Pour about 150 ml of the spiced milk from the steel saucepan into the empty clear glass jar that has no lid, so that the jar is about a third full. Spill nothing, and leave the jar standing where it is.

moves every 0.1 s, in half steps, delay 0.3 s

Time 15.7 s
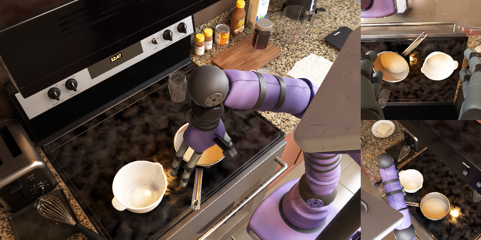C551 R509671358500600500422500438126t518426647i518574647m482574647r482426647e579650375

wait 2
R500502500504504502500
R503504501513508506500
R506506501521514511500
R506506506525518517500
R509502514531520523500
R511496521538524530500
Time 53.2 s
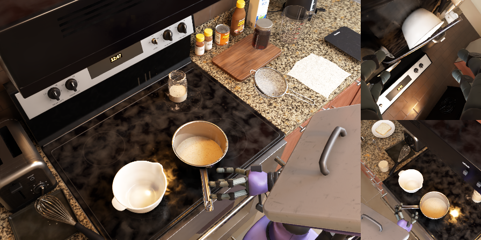C551 R525726372405529515469437428107t519439646i518562646m482561646r482439647e641730419

R500500500
hold
hold
hold
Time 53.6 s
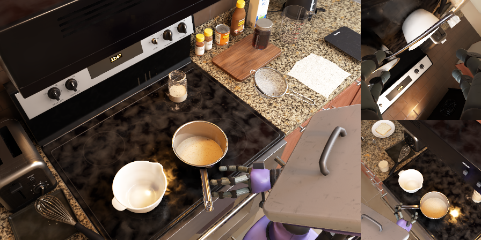C551 R525724372406531515468438429106t519439646i518561647m482561646r482439647e640729418

hold
hold
hold
hold
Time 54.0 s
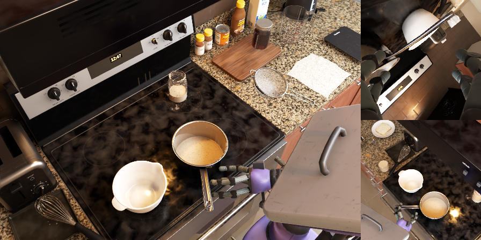C551 R525724372406531515468438429106t519439646i518561647m482561646r482439647e640729418

hold
hold
hold
hold
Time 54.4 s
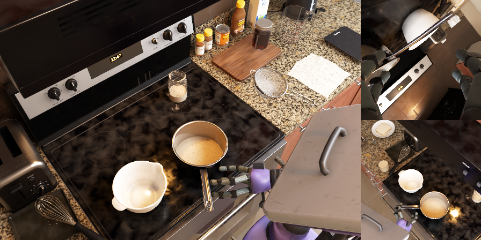C551 R525724372406531515468438429106t519439646i518561647m482561646r482439647e640729418

hold
hold
hold
hold
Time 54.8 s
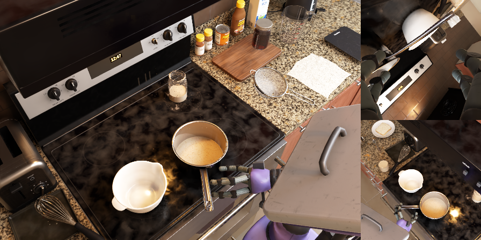C551 R525724372406531515468438429106t519439646i518561647m482561646r482439647e640729418

hold
hold
hold
hold
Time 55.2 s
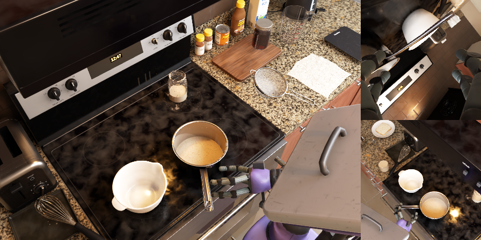C551 R525724372406531515468438429106t519439646i518561647m482561646r482439647e640729418

done
